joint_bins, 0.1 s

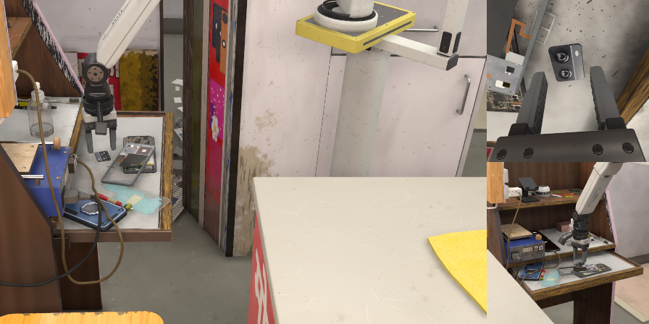R joints 41 81 64 0 35 78, 515 -349 28, -1 1 -100, 87 -48 -1, 40. Camera 1336 716 798, -67 -53 -52, -65 76 5

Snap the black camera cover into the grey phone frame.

128 128 128 128 128 128 150
